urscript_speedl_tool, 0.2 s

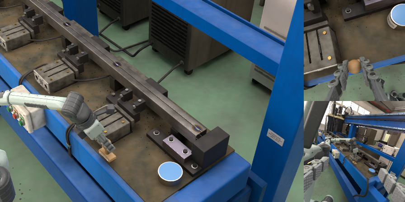R -146 820 373, -8 7 99, 100 -3 8, 116. L -125 1065 958, 33 91 24, 59 -1 -81, 28. Camera 1141, 1 67 74, 100 -2 0

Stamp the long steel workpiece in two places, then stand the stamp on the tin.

speedl(in_tool([0.000, 0.000, 0.000, 0.00, 0.00, 0.00]), a=5) # right
rq_move(0) # right
speedl(in_tool([0.084, 0.000, -0.160, 0.00, 0.00, 0.00]), a=5) # left
rq_move(255) # left
